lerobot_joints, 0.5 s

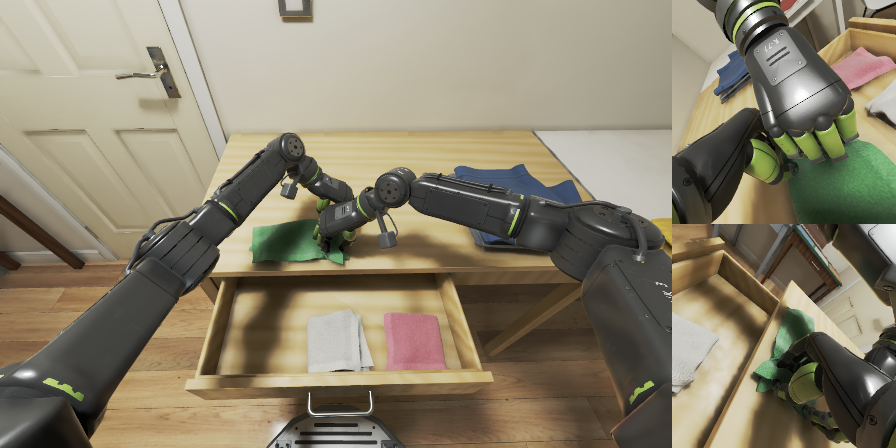R joints 73 28 -89 86 97 -46 -41, 489 5 819, 8 5 -100, 3 100 5, 19, tips 15 29 124, 21 63 126, 4 63 126, -12 61 122, -28 64 109. L joints 63 5 -50 45 82 -79 -65, 564 -4 820, -7 -3 -100, 3 100 -3, 30, tips 15 -21 125, 21 -66 126, 4 -65 125, -12 -65 122, -28 -72 110. Torso joints 381. Base. Head 0 49. Camera 100 0 1347, 66 0 -75, 0 -100 0
{"right_j1.pos": 73.0, "right_j2.pos": 27.5, "right_j3.pos": -89.0, "right_j4.pos": 85.6, "right_j5.pos": 96.7, "right_j6.pos": -46.4, "right_j7.pos": -40.6, "right_grip.pos": 20, "right_thumb_x.pos": 14.9, "right_thumb_y.pos": 29.3, "right_thumb_z.pos": 124.2, "right_index_x.pos": 20.6, "right_index_y.pos": 63.3, "right_index_z.pos": 125.8, "right_middle_x.pos": 4.0, "right_middle_y.pos": 62.8, "right_middle_z.pos": 125.6, "right_ring_x.pos": -12.5, "right_ring_y.pos": 60.8, "right_ring_z.pos": 121.9, "right_little_x.pos": -27.5, "right_little_y.pos": 63.7, "right_little_z.pos": 109.1, "left_j1.pos": 63.1, "left_j2.pos": 5.1, "left_j3.pos": -49.8, "left_j4.pos": 44.6, "left_j5.pos": 81.7, "left_j6.pos": -79.5, "left_j7.pos": -64.9, "left_grip.pos": 31, "left_thumb_x.pos": 14.7, "left_thumb_y.pos": -20.6, "left_thumb_z.pos": 125.0, "left_index_x.pos": 21.1, "left_index_y.pos": -66.5, "left_index_z.pos": 125.6, "left_middle_x.pos": 4.1, "left_middle_y.pos": -64.8, "left_middle_z.pos": 125.2, "left_ring_x.pos": -12.3, "left_ring_y.pos": -64.8, "left_ring_z.pos": 121.6, "left_little_x.pos": -27.5, "left_little_y.pos": -71.6, "left_little_z.pos": 109.5, "t1.pos": 380.8, "forward.pos": 0.0, "left.pos": 0.0, "turn_left.pos": 0.0, "pan.pos": 0.1, "tilt.pos": 48.8}

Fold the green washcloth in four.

{"right_j1.pos": 72.8, "right_j2.pos": 27.4, "right_j3.pos": -89.3, "right_j4.pos": 85.1, "right_j5.pos": 96.5, "right_j6.pos": -46.6, "right_j7.pos": -40.7, "right_grip.pos": 0, "right_thumb_x.pos": 14.9, "right_thumb_y.pos": 37.4, "right_thumb_z.pos": 124.7, "right_index_x.pos": 20.6, "right_index_y.pos": 59.6, "right_index_z.pos": 125.0, "right_middle_x.pos": 3.9, "right_middle_y.pos": 52.5, "right_middle_z.pos": 125.3, "right_ring_x.pos": -12.6, "right_ring_y.pos": 49.3, "right_ring_z.pos": 121.6, "right_little_x.pos": -27.5, "right_little_y.pos": 54.0, "right_little_z.pos": 109.2, "left_j1.pos": 62.6, "left_j2.pos": 5.0, "left_j3.pos": -49.7, "left_j4.pos": 44.2, "left_j5.pos": 81.9, "left_j6.pos": -79.1, "left_j7.pos": -65.4, "left_grip.pos": 11, "left_thumb_x.pos": 15.0, "left_thumb_y.pos": -30.2, "left_thumb_z.pos": 124.5, "left_index_x.pos": 21.1, "left_index_y.pos": -54.8, "left_index_z.pos": 125.4, "left_middle_x.pos": 4.1, "left_middle_y.pos": -55.1, "left_middle_z.pos": 125.3, "left_ring_x.pos": -12.3, "left_ring_y.pos": -55.1, "left_ring_z.pos": 121.7, "left_little_x.pos": -27.7, "left_little_y.pos": -60.9, "left_little_z.pos": 109.5, "t1.pos": 380.6, "forward.pos": 0.0, "left.pos": -0.2, "turn_left.pos": 0.0, "pan.pos": 0.0, "tilt.pos": 48.8}
